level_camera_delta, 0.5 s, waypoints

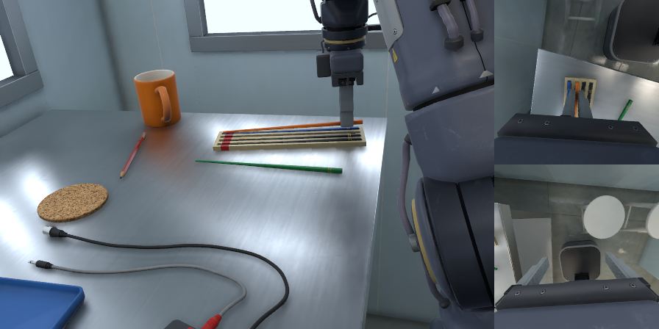R 418 212 644, 0 100 0, 99 0 -14, 110. L 139 305 737, 2 100 -1, -13 -1 -99, 6. Camera 340, -4 45 89, 100 9 0

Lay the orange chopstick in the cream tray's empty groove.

R500500500500500500500 L499503501501500500495
